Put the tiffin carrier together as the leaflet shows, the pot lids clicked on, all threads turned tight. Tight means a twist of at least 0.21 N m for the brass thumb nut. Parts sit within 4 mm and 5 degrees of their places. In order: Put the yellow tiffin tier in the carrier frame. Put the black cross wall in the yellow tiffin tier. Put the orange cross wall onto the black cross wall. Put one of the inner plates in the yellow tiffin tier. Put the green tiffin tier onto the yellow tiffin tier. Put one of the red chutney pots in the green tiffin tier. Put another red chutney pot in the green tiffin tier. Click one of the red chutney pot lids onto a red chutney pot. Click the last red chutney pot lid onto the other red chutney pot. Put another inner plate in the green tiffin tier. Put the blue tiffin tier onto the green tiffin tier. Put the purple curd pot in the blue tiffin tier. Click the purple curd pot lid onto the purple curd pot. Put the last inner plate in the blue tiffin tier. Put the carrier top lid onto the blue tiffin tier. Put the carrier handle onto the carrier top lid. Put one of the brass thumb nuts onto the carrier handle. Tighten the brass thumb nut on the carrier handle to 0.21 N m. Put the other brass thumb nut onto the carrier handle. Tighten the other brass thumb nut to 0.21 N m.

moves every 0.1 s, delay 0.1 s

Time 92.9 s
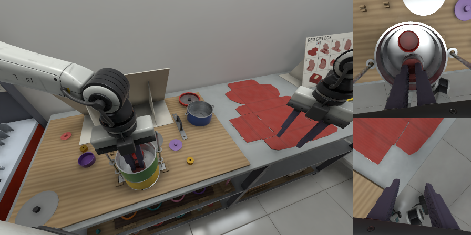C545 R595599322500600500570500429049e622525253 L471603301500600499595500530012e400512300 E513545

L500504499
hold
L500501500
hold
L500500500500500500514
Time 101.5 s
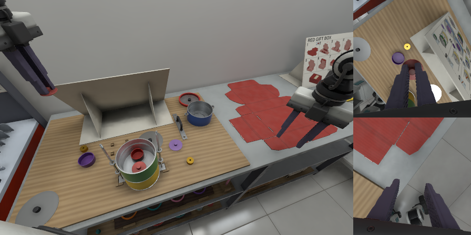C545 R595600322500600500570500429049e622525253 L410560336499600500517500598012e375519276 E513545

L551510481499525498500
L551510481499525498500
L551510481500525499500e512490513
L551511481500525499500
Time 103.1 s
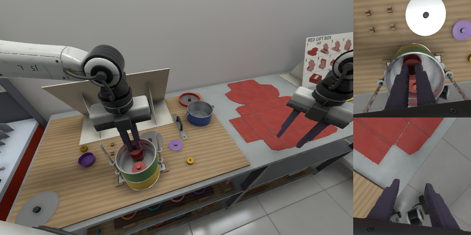C545 R595600322500600500570500429049e622525253 L467597314499600500595501531012e395520298 E513545

hold
L500504500
L499510501
L499514501
L500515501
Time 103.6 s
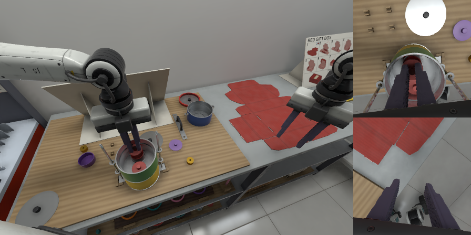C545 R595600322500600500570500429049e622525253 L467600314499600499595501531012e395521299 E513545

L500513500
L500510500
L500508499
L500509499
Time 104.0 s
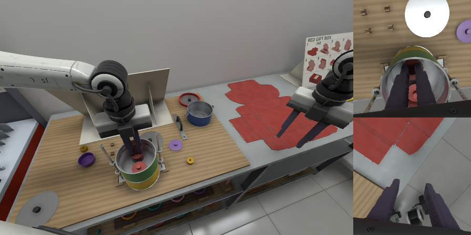C545 R595600322500600500570500429049e622525253 L467605314499600500595501531012e395523299 E513545

L500512499
L500515499
L499516499
L499517499
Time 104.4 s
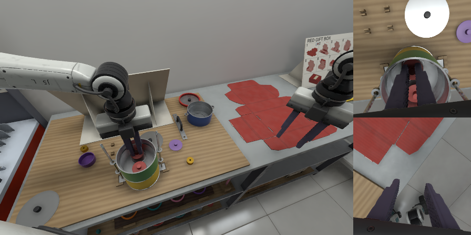C545 R595600322500600500570500429049e622525253 L467605315499600500595500531012e395524300 E513545

hold
hold
L499509499
L499502499
L499495499
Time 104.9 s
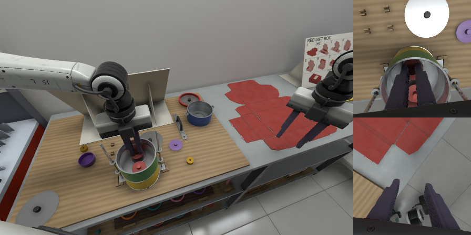C545 R595600322500600500570500429049e622525253 L467605315500600500595500531012e395523300 E513545

L500489499e499491498
L500490500
hold
hold
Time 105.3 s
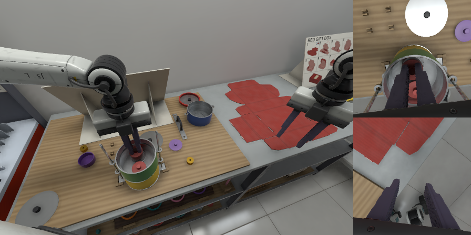C545 R595599322500600500570500429049e622525253 L467602314499600500595501531012e395521299 E513545

hold
hold
L501503500
L501506501
L500507501
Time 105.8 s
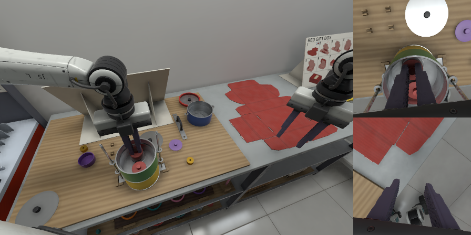C545 R595600322500600500570500429049e622525253 L467603314499600500595501531012e395521299 E513545

L500506501
L500504500
hold
hold
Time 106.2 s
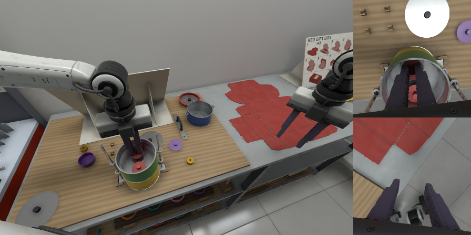C545 R595600322500600500570500429049e622525253 L467605314499600500595501531012e395522299 E513545

hold
R500500500500500500493 L500500500500500500514
hold
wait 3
R500500500500500500494
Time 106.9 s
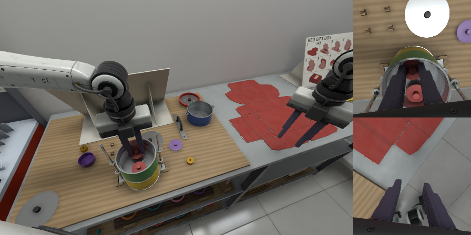C545 R595600322500600500570500429042e622525253 L467605314499600500595501531026e395522299 E513545

hold
hold
R498501501 L501499500
R490504503 L501491500
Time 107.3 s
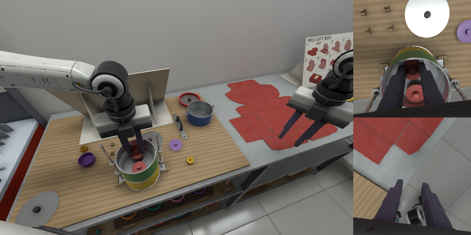C545 R595600322500600500570500429036e622525253 L467605314499600500595501531026e395522299 E513545

R479508506 L500482501
R466512509 L499471506500501500500
R457515512 L500466513
R453516513 L501477527500501500500
